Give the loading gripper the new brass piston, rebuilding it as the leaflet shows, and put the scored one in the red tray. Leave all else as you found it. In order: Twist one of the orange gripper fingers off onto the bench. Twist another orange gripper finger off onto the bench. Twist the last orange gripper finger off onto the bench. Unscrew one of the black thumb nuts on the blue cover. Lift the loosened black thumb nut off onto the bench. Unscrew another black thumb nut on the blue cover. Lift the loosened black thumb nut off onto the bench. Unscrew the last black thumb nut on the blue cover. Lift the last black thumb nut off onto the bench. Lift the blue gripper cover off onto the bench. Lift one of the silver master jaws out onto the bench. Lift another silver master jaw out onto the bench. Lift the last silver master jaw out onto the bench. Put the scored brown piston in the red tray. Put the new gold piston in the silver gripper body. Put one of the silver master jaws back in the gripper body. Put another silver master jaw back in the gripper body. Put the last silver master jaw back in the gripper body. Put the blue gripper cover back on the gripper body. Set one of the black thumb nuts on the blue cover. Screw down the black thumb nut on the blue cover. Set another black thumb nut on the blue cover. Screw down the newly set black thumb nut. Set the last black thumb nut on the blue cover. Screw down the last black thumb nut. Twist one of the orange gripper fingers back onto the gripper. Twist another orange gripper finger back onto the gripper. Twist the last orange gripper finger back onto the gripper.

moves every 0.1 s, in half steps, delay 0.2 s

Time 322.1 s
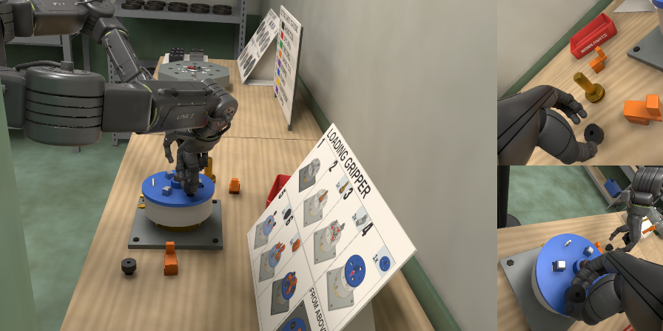C525 R476615466507598483464519591022t513523604i521557605m506558605r491534548l482534543e442552396 L462635536501600497400501492033t512483604i520437605m505438605r492467556l482467550e396556587

R500498500504640500500t501498500i499501500m500502500
R497498499503638501500e495444507
R497496499503640501500i500501500m500499500
R499498498502644499500m500499500
R501498497501646497500t498500500i500499500r500499505l501500504
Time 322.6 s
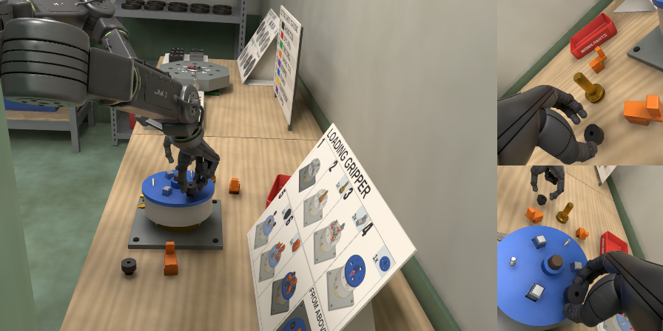C525 R476616466487598487570519569028t514520604i520560605m506561605r491534548l482533543e440538391 L462634536501600497400501492033t512483604i520437605m505438605r492467556l482467550e396556588

R500498496501648497500t498503500i500496500m500495500r500500508l501500507e515498562
R498498496499646498500e515496576
R498498496499580498500t499500500i501500500m499500500e508490550
R497498499497484499500t502506498i500499499m499500499r500501500l500500501
R498498501498402501500t503512497i499496499m499497498r500500497l500500498e491494462
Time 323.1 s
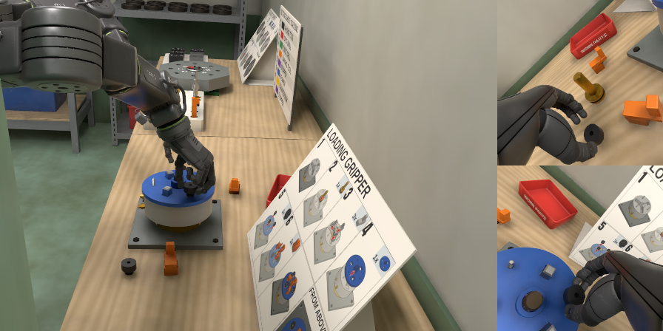C525 R477616466483598505596517478025t511520605i520558605m506557605r491534555l482533550e442536402 L462635536501600497400501492033t512483604i520437605m505438605r492467556l482467550e396556588

R497498499500364500500t502515496i499494499m500494498
R497498499500354500500t500513497
R497498499502356499500i499494499m500494499r500500498l501500498 L499498498
R498498501502358499500t498512497i499493498m500493498r500500498
R498498501502358499500r500500498l501500498
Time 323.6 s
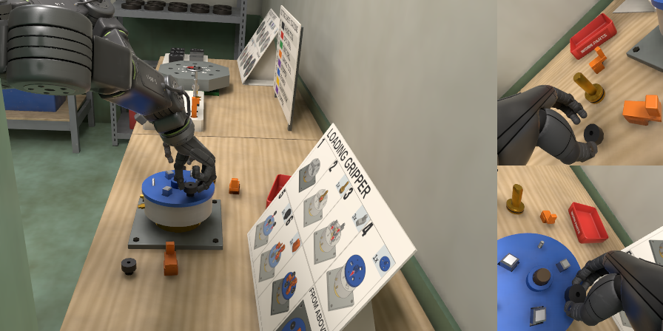C525 R476616466485598490584518551022t514523604i520557605m505558605r491534553l482533548e440536394 L462634535501600497400501492033t512483604i520437605m505438605r492467556l482467550e396556588

R497498499503356501500r500500498l500500498
R496498497503354501500e513576516
R496498497504352503500t497513496i499494499r500500498l500500498
R495498498504350503500e520546564
R495498498504402503500t498506498i500497499m500497499
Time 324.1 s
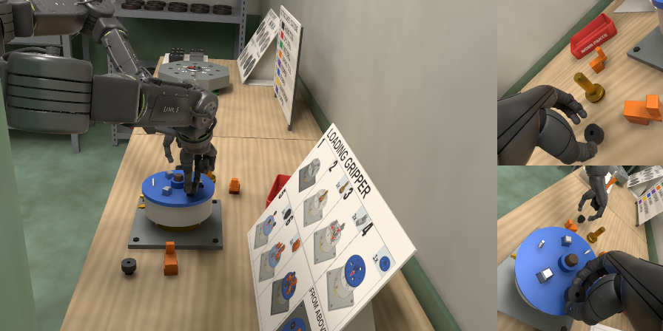C525 R476615466502598481496519598021t514523604i520557605m505557605r492534550l482533545e441547390 L462634536501600497400501492033t512483604i520437605m505438605r492467556l482467550e396556588

R498498501503496501500t501500500i500499500m500499500r500500501l500500501
R500498500500584500500t501499500i500501500m500501500e490468467
R502498499500632500500t500499500i500502500m500502500
R501498497501644502500t500499500i499502500m500503500
R499496498503642501500
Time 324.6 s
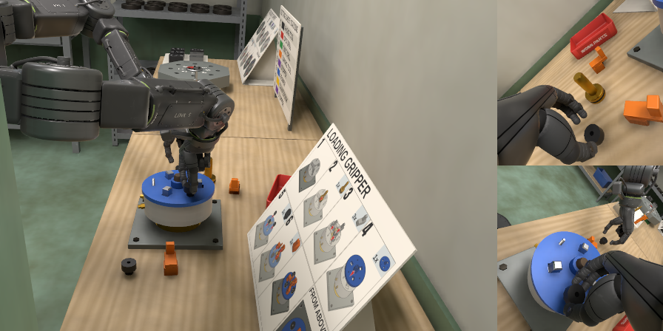C525 R477616466503598482485519597025t514521604i520559605m505559605r492534550l482533545e441548392 L462635535501600497400501492033t512483604i520437605m505438605r492467556l482467550e395557588

R497496499503638501500m500501500e492422511
R497498499503634501500e499462512
R499498498502636499500m500499500
R501500497502642499500t500498500r500500501l500500501
R503498496501646497500t499503500i500497500m501498500r500500505l500500505
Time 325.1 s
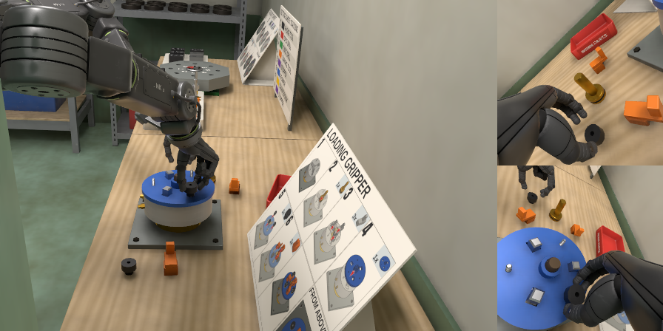C525 R476615466487598487569519570028t514520604i520560605m505560605r492534550l482533545e439536392 L462634536501600497400501492033t512483604i520437605m505438605r492467556l482467550e396556588

R500498496501648497500i500495500m501496500r500500505e516504564
R498498496499628498500e512494566
R497498499497542499500t500504499i500499500m500499500
R497498499497448499500t502510498i499498499m500498499r500500498l501500498e495492487
R497498499497382499500t503512497i499496499m499496498
